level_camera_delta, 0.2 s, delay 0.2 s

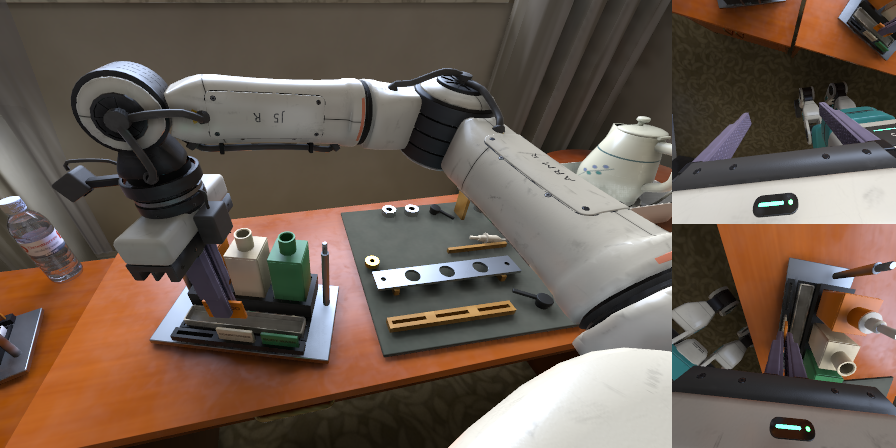R -153 326 247, 7 100 -1, 11 0 99, 4. L -367 64 -80, 0 100 0, 83 0 56, 128. Base. Head -34 37. Camera 431, 0 61 79, 100 0 0

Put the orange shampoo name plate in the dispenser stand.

R436539505500501501496 L500500500500500500500 B500500500 E500500
